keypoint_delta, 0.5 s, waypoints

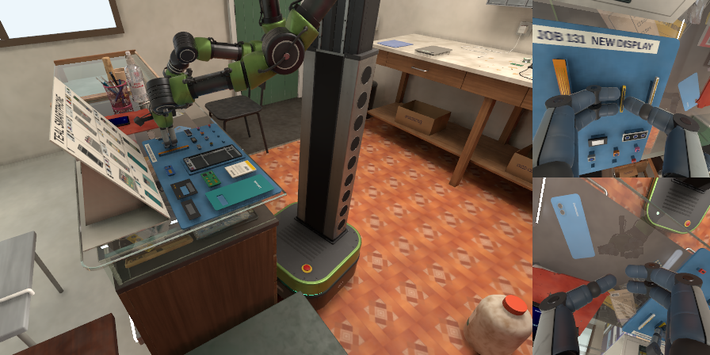R -342 449 1093, 0 100 0, 90 0 -43, 11, tips 0 -15 130, 12 14 130, -12 14 130. L -349 488 887, -11 97 19, -48 -22 85, 4, tips 0 11 129, 12 -10 131, -12 -10 131. Base. Camera 501, -2 59 81, 100 3 0

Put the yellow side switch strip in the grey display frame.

Rt500500499i500500500m500500500 L500500500502501496498499504t500496499i500504499m500504499 B500500500
